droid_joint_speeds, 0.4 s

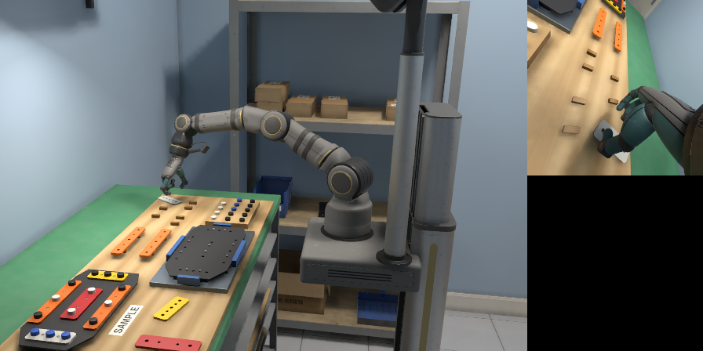R joints 26 57 19 46 10 73 -77, 600 -106 55, -11 -16 -98, 51 84 -19, 24, tips 14 14 90, 13 65 91, 5 36 62. Torso joints 496. Base. Camera 73 1431 608, 15 -94 -30, -99 -16 1

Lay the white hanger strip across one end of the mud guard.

[0.17, 0.19, 0.15, -0.07, 0.19, -0.11, -0.23, 0.70, 0.000, 0.000, 0.000, 0.000, 0.000, 0.000, 0.000, 0.000, 0.000, 0.000, 0.000, 0.000, 0.000]
